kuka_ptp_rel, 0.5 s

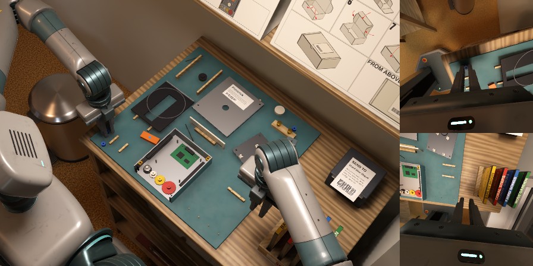R joints 125 64 -107 128 111 -93 62, 440 -330 186, 0 0 -100, 0 -100 0, 16. L joints 94 45 -97 142 -93 85 -1, 392 180 26, 0 -1 -100, 99 -13 0, 11. Torso joints 566. Base. Camera -27 -510 1331, 40 32 -86, 67 -74 3

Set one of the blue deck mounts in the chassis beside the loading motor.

R: PTP_REL {A1 -0.30, A2 0.09, A3 -0.17, A4 0.11, A5 -0.36, A6 0.27, A7 -0.03}
L: PTP_REL {A1 3.29, A2 -9.68, A3 2.83, A4 -4.26, A5 5.62, A6 0.51, A7 5.12}
L: GRIP(0.1)
SET_torso({t1 2.8})
